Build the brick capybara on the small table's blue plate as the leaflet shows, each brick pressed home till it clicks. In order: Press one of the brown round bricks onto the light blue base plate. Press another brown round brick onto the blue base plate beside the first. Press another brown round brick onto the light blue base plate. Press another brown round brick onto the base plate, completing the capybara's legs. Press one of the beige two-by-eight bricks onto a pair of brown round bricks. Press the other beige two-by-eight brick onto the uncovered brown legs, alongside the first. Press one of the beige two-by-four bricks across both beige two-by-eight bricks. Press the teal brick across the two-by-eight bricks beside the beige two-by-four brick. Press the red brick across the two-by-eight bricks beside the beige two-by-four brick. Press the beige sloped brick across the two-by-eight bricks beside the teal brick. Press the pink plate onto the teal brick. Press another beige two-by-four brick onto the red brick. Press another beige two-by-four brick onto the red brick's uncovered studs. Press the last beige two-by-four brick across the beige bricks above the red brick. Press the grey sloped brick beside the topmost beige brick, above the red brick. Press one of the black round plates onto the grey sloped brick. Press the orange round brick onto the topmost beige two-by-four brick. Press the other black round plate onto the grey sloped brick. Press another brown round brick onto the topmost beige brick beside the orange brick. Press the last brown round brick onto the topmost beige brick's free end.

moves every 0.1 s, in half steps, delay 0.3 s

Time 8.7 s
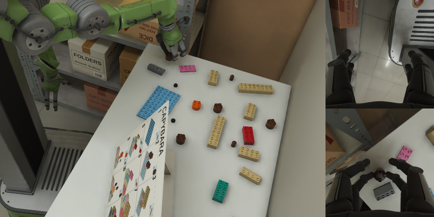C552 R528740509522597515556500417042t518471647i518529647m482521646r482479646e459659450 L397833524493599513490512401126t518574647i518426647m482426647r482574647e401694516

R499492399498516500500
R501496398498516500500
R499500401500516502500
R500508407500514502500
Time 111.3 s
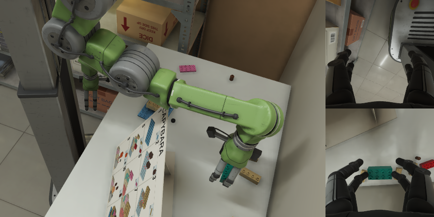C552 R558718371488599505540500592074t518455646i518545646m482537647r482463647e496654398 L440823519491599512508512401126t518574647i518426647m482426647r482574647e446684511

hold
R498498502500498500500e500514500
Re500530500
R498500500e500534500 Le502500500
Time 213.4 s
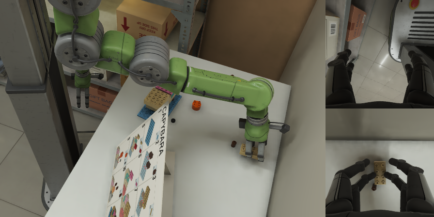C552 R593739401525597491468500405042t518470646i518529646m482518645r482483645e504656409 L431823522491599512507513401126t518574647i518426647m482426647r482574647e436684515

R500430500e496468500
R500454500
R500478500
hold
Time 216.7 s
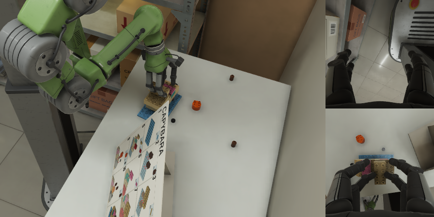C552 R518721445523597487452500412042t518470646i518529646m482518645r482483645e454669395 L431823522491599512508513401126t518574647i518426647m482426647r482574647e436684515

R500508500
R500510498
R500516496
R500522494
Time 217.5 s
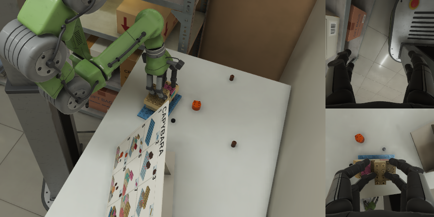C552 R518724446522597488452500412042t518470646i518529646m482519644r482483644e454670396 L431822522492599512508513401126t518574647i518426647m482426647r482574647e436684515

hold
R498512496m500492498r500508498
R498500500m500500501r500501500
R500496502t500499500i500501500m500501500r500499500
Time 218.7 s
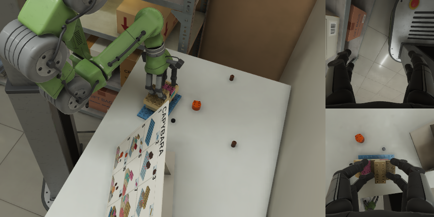C552 R518722446522597488452500412052t518465646i518533646m482525644r482475644e454670396 L431823522491599512508513401126t518574647i518426647m482426647r482574647e435684515

R497506568502446504500
R495518572502444504500
R495524570502442504500r500499500
R495526570502442506500
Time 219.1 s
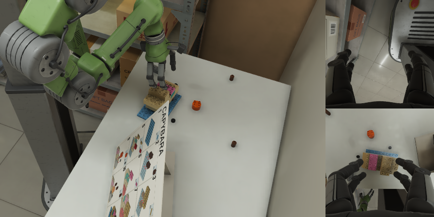C552 R517715454523597493474499404074t518455646i518545646m482544646r482456646e457668398 L431823522491599512508513401126t518574647i518426647m482426647r482574647e435684515

R497526570500442506500
R497528570500442504500
R495528570500442504500
R495528568500442504500
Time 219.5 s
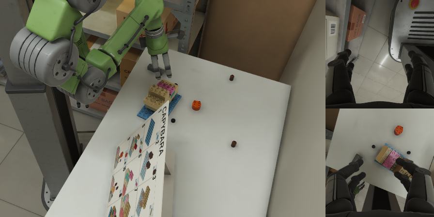C552 R516720470520598502517499401074t518455646i518545646m482544646r482456646e463670404 L431823522491599512508513401126t518574647i518426647m482426647r482574647e435684515

R497532566500442504500
R497534564500444504500
R497536556500448504500
R500534538500458502500
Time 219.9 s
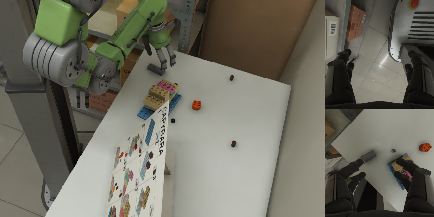C552 R515726485515599508557498418074t518455646i518545646m482544646r482455646e468672413 L431823522491599512508513401126t518574647i518426647m482426647r482574647e435684515

R500528520500472502500
R500516506500486502500
R500506498502496500500
hold
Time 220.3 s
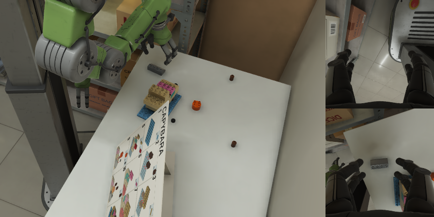C552 R514734497508599511584499445074t518455646i518545646m482544646r482455646e473672422 L431823523491599512508512401126t518574647i518426647m482426647r482574647e435684515

hold
R500500500500500500500
R500500500
R500506498
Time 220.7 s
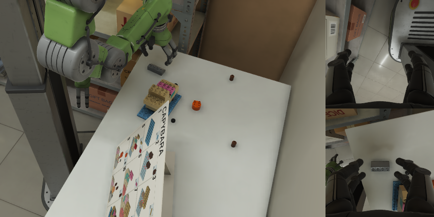C552 R514736498507599512587500451074t518455646i518545646m482544646r482455646e473673423 L431823522491599512508512401126t518574647i518426647m482426647r482574647e436684515

R502518498
R502530498500502500500
R502538498
R500538498
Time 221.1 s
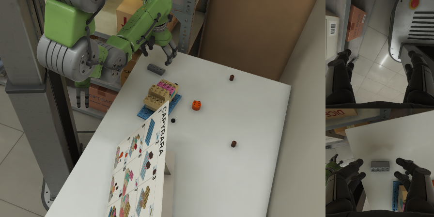C552 R514736498507599512587500451074t518455646i518545646m482544646r482455646e473673423 L431823522491599512508512401126t518574647i518426647m482426647r482574647e436684515

R500532500
R500522498
hold
hold
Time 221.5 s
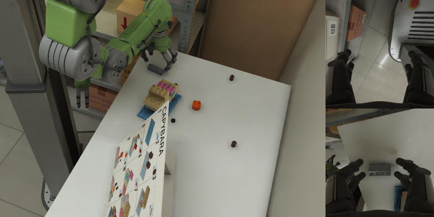C552 R515744498507599511587499450074t518455646i518545646m482544646r482455646e474674424 L431823522491599512508512401126t518574647i518426647m482426647r482574647e435684515

hold
hold
hold
R502500500
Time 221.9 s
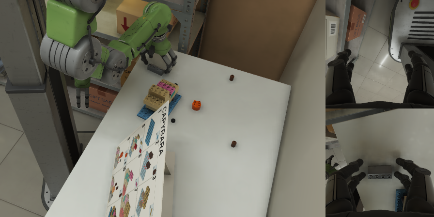C552 R515747498507599512587499450074t518455646i518545646m482544646r482455646e474675424 L431823522491599512508512401126t518574647i518426647m482426647r482574647e436684515

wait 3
Rm500487500r500513500
Rm500491502r500509502
Rm500484498r500516498
R500500498m500484497r500516497
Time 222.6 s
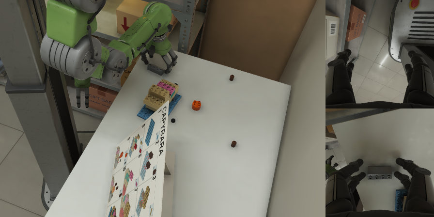C552 R515747499507599512587499450074t518455646i518545646m482544646r482455646e474675424 L431823522491599512508512401126t518574647i518426647m482426647r482574647e436684515

Rm500484497r500516497
Rm500485498r500515498
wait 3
R500482498
R500462498500504500500
R498452496500518500500
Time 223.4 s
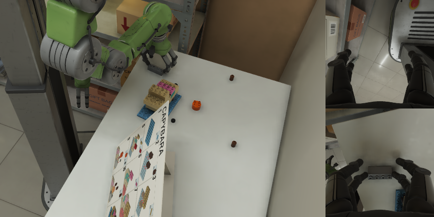C552 R515747498507599512587499450074t518455646i518545646m482537647r482463647e474675424 L431823522491599512508512401126t518574647i518426647m482426647r482574647e436684515

R498450490500534500500
R498452484500546500500
R496458476500554500500
R494466468500558500500
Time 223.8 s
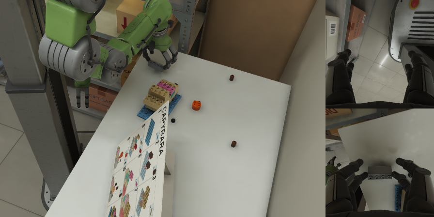C552 R515740498508599511584500445074t518455646i518545646m482537647r482463647e473674423 L431823522491599512508512401126t518574647i518426647m482426647r482574647e436684515

R496470464500558500500
R496474462498556500500
R496476460498556500500
R494480458498558502500
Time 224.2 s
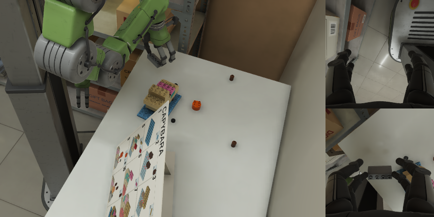C552 R514732494512599509561500421074t518455646i518545646m482537647r482463647e471673420 L431823522491599512508512401126t518574647i518426647m482426647r482574647e436684515

R496482456500558500500
R496484456500556500500
R494486456498556500500
R496486456498558500500
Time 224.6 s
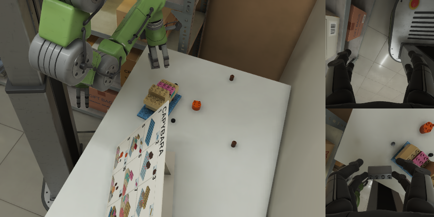C552 R513726484514599502516500401074t518455646i518545646m482537647r482463647e469672415 L431823522491599512508512401126t518574647i518426647m482426647r482574647e436684515

R497486454500558500500
R497486454500556500500
R496488456498556500500
R496488456498556502500
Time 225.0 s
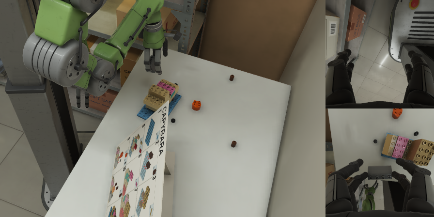C552 R512722475514599496472500404074t518455646i518545646m482537647r482463647e467672410 L431823522491599512508513401126t518574647i518426647m482426647r482574647e436684515

R496486456498556502500
R495486454498558500500
R496486456500558500500
R497488454500556500500
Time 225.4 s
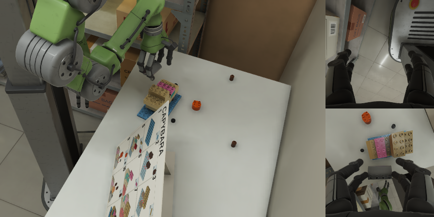C552 R511719465511599491434500425074t518455646i518545646m482537647r482463647e464671406 L431823522491599512508513401126t518574647i518426647m482426647r482574647e436684515

R497490454498556500500
R497490454498556500500
R497492454500556500500
R497496454500558500500
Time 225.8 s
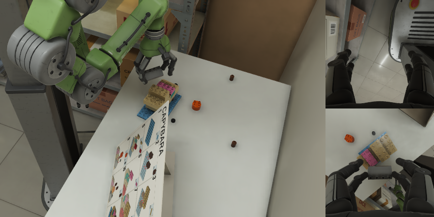C552 R510716456506599488411500455074t518455646i518545646m482537647r482463647e461670403 L431823522491599512508513401126t518574647i518426647m482426647r482574647e436684515

R497500454498558502500
R496508456498556502500
R496518462500554500500
R498524476500544500500
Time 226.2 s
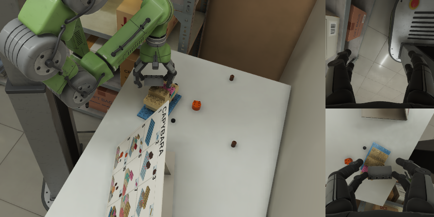C552 R509714445500599487400500503074t518455647i518545646m482537647r482463647e456669400 L431823522491599512508513401126t518574647i518426647m482426647r482574647e436684515

R500522488498532500500e494506502
R500514496498518500500e498498500
hold
hold
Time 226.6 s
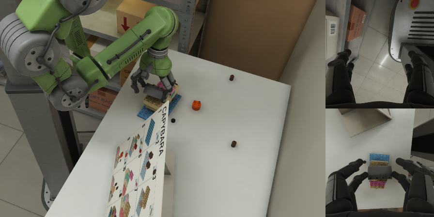C552 R508718437494599488409500542074t518455647i518545646m482537647r482463647e452672399 L431823522491599512508513401126t518574647i518426647m482426647r482574647e436684515

hold
R500506502
R500512502
R502516502
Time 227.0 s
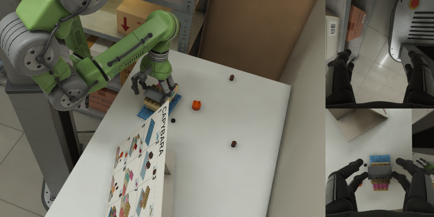C552 R508719436493599488413500549074t518455646i518545646m482537647r482463647e451671399 L431823522491599512508513401126t518574647i518426647m482426647r482574647e436684515

R502518500
R500516502
R502512502
R500510500
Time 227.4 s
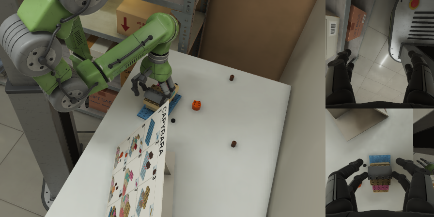C552 R508722437493599488413500549074t518455646i518545646m482537647r482463647e452673399 L431823522491599512508513401126t518574647i518426647m482426647r482574647e436684515

R500508500
R500506500
R500508500
R500508498
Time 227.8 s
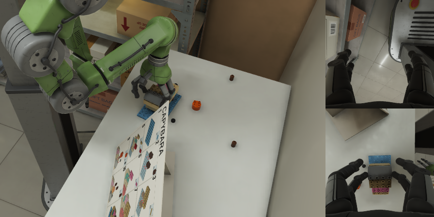C552 R508725437493599488413500549074t518455646i518545646m482537647r482463647e452674399 L431823522491599512508513401126t518574647i518426647m482426647r482574647e436684515

R500510496
hold
hold
R500502498m500489499r500511499
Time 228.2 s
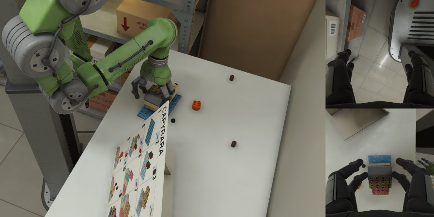C552 R508726437494599488413500549074t518455646i518545646m482537647r482463646e451675399 L431823522491599512508513401126t518574647i518426647m482426647r482574647e436684515

R500498500m500496500r500504500
R500498500m500501500r500499500
R500498500t500498500i500502500m500501500
R500496500t500497500i500503500m500502500r500498500
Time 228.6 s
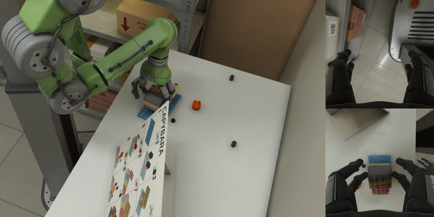C552 R508726437493599488413500549074t518455647i518545646m482537647r482462647e451675399 L431823522491599512508513401126t518574647i518426647m482426647r482574647e436684515

R500494500t500496500i500504500m500502500r500498500
R500488500t500497500m500503500r500497500
R500482498t500499500i500501500m500505500r500495500
R498482496t500501500i500499500m500507500r500493500
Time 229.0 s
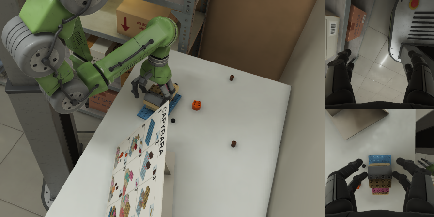C552 R508725437493599488413500549078t518453647i518547646m482539647r482460647e452674399 L431823522491599512508513401126t518574647i518426647m482426647r482574647e436684515

R498486494500498500500
R498492494
hold
R500500500
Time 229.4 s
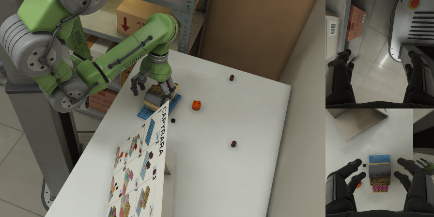C552 R508722437493599488413500548081t518451647i518548646m482545647r482455647e451673399 L431823522491599512508513401126t518574647i518426647m482426647r482574647e436684515

hold
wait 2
Rm500485500r500515500
Rm500487501r500513501
Rm500487501r500512501
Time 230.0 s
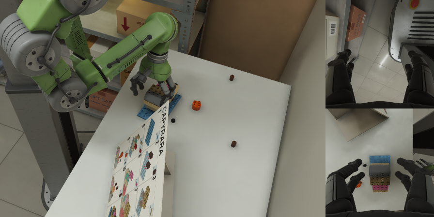C552 R508721436493599488412500548080t518452647i518548646m482547647r482453647e451672399 L431823522491599512508513401126t518574647i518426647m482426647r482574647e436684515

Rm500488500r500511500
Rm500488500r500512500
Rm500488499r500512499
Rm500488499r500511499
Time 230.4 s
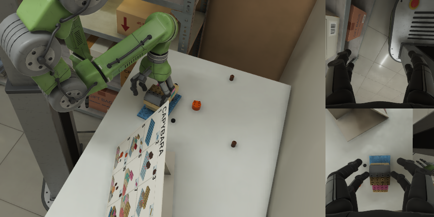C552 R508721436493599488412500548080t518452647i518548646m482534648r482466648e451672399 L431823522491599512508513401126t518574647i518426647m482426647r482574647e436684515

Rr500509499
hold
hold
hold
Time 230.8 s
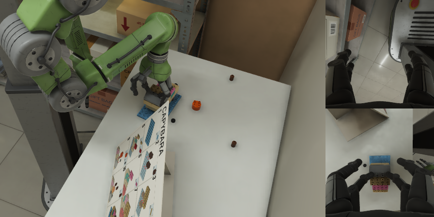C552 R508721436493599488412500548080t518452647i518548646m482520647r482479647e451672399 L431823522491599512508513401126t518574647i518426647m482426647r482574647e436684515

R502506500
R502512500
R500514500
R500514498
R498516496
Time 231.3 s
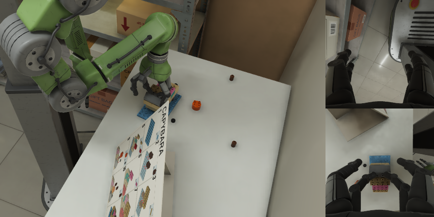C552 R508721436493599488412500548080t518452647i518548646m482517647r482484646e451672399 L431823522491599512508513401126t518574647i518426647m482426647r482574647e436684515

R496520494r500500501
R496526492m500500502r500500502
R496530492r500501502
Rm500499502r500503502
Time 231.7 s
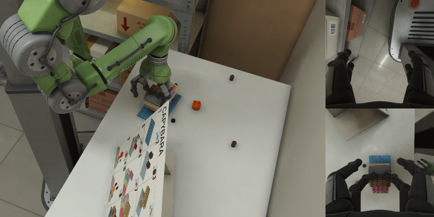C552 R508723436494599489412500548080t518452647i518548646m482516646r482484646e451674399 L431822522491599512508513401126t518574647i518426647m482426647r482574647e436684515

R496526492m500497502r500504502
Rr500505502
hold
R496524494t500504500i500497500m500505500r500495500
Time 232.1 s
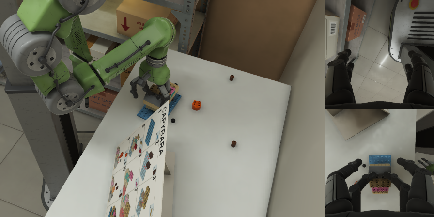C552 R508724436495599490412501548080t518452647i518548646m482516646r482484646e450674398 L431823522492599512508512401126t518574647i518426647m482426647r482574647e436684515

R498510498t500509500i500491500m500505500r500494500
R500494500t500513500i500488500
R502472502t500512500i500488500
R504456502498498502500t500512500i500488500
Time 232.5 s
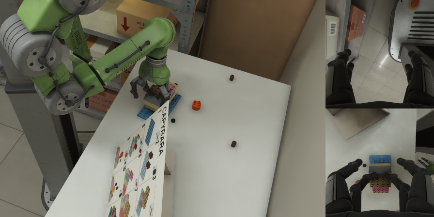C552 R508724436495599490412501548076t518454647i518547646m482516646r482484646e449674398 L431823522492599512508512401126t518574647i518426647m482426647r482574647e436684515

R514448496498480500500t500512500i500488500
R528448492498462500500t500512500i500488500
R548472491500450500500t500503499i500496499m500496499r500505499
R564502487500442500500t500510496i500484495m500484494r500517494
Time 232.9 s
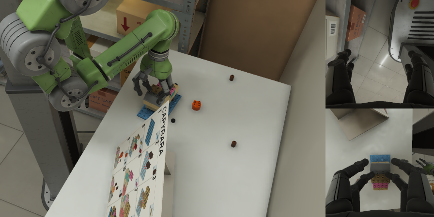C552 R509717436494599488411500546047t518469647i518533647m482521646r482479647e451671399 L431823522491599512507513401126t518574647i518426647m482426647r482574647e436684515

R566528485498440500500t500502500i500497500m500501500r500499500
R562542487500438500500t500505500i500493499m500496499r500504499
R548556489500438498500t500498502i500503502m500509503r500490503
R534566492500440498500m500506502
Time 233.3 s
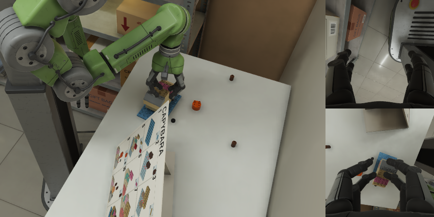C552 R520714434499599486400500508023t518480645i518520644m482513644r482488644e455667403 L431823522491599512508513401126t518574647i518426647m482426647r482574647e436684515

R520570494500442498500t500498501
R512570496502444498500i500502501
R504558498502454498500
R500540500500468498500
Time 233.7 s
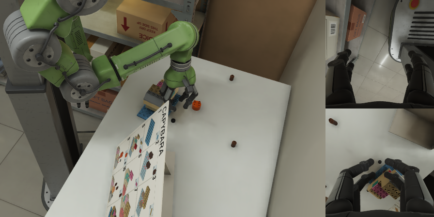C552 R530726432504599486407499463024t518480646i518520646m482519646r482480646e458672406 L431823522491599512508513401126t518574647i518426647m482426647r482574647e436684515

R500520500500484498500
R500506500
hold
hold
